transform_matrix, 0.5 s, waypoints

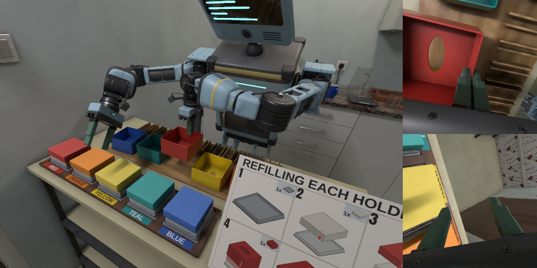R 626 -332 991, 66 16 -73, 74 -2 67, 58. L 332 -153 955, 0 -1 -100, -100 0 0, 1. Base. Camera 941 194 1339, -78 -38 -49, -46 88 5
right matrix: -0.090 0.743 0.664 0.626 0.987 -0.024 0.160 -0.332 0.135 0.669 -0.731 0.991; gripper: 0.058
left matrix: 0.005 -1.000 0.001 0.332 -1.000 -0.005 -0.013 -0.153 0.013 -0.001 -1.000 0.955; gripper: 0.001
base: 0.000 0.000 0.000

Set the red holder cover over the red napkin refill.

right matrix: -0.388 0.799 0.459 0.534 0.715 -0.053 0.697 -0.281 0.582 0.599 -0.551 1.061; gripper: 0.057
left matrix: -0.159 -0.983 0.093 0.362 -0.860 0.092 -0.501 -0.136 0.484 -0.160 -0.860 1.023; gripper: 0.000
